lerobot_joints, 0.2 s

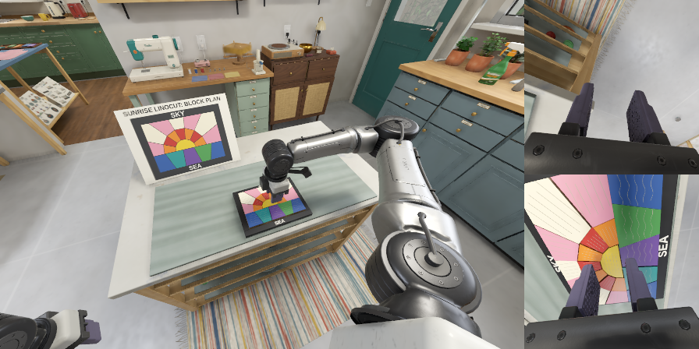R joints 81 87 -86 132 86 -87 -5, 343 -400 830, 0 -1 -100, -76 65 0, 34. L joints 82 34 -86 102 84 -91 47, 521 132 821, 0 1 -100, 35 94 1, 42. Torso joints 253. Base. Head -60 47. Camera 200 -69 1322, 34 -59 -74, -87 -50 0
{"right_j1.pos": 81.3, "right_j2.pos": 87.1, "right_j3.pos": -86.5, "right_j4.pos": 131.9, "right_j5.pos": 85.9, "right_j6.pos": -86.6, "right_j7.pos": -4.7, "right_grip.pos": 36, "left_j1.pos": 82.4, "left_j2.pos": 34.2, "left_j3.pos": -85.8, "left_j4.pos": 101.7, "left_j5.pos": 83.5, "left_j6.pos": -91.4, "left_j7.pos": 46.7, "left_grip.pos": 45, "t1.pos": 253.3, "forward.pos": 0.0, "left.pos": 0.0, "turn_left.pos": 0.0, "pan.pos": -60.1, "tilt.pos": 47.5}

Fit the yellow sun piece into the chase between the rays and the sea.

{"right_j1.pos": 86.1, "right_j2.pos": 93.7, "right_j3.pos": -86.9, "right_j4.pos": 134.8, "right_j5.pos": 89.4, "right_j6.pos": -89.5, "right_j7.pos": -8.5, "right_grip.pos": 74, "left_j1.pos": 82.4, "left_j2.pos": 34.2, "left_j3.pos": -85.8, "left_j4.pos": 101.7, "left_j5.pos": 83.5, "left_j6.pos": -91.4, "left_j7.pos": 46.7, "left_grip.pos": 45, "t1.pos": 253.4, "forward.pos": -0.2, "left.pos": -0.2, "turn_left.pos": 0.0, "pan.pos": -60.0, "tilt.pos": 47.5}
